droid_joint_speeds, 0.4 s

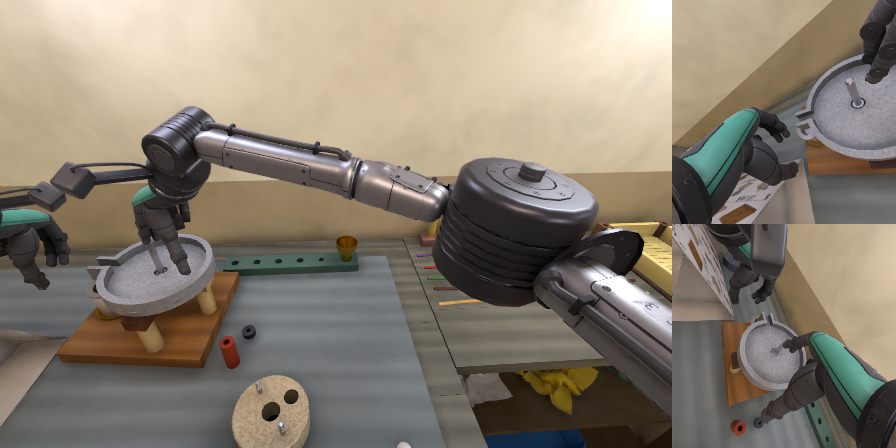R joints 97 -7 -85 62 77 -60 28, 519 234 247, -6 6 -100, 71 71 0, 96, tips 15 -12 123, 24 105 124, 7 106 126, -10 40 66, -21 39 59. L joints 62 79 -51 106 59 -72 40, 520 425 217, -2 8 -100, -97 -25 0, 40, tips 15 -19 124, 24 -74 125, 6 -74 126, -10 -41 66, -21 -39 60. Torso joints 279. Base. Head -4 29. Camera 130 -6 552, 83 -6 -56, -7 -100 1

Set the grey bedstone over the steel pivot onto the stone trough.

[0.00, -0.02, 0.00, -0.03, 0.01, -0.01, -0.03, 0.00, 0.000, 0.000, 0.000, 0.000, 0.000, 0.000, 0.000, 0.000, 0.000, 0.000, 0.000, 0.000, 0.000, 0.000, 0.000, 0.00, 0.01, 0.00, -0.01, 0.01, 0.01, -0.01, 0.59, 0.000, 0.000, 0.000, 0.000, 0.000, 0.000, 0.000, 0.000, 0.000, 0.000, 0.000, 0.000, 0.000, 0.000, 0.000, 0.000, 0.000, 0.029, 0.001, 0.00, 0.00]
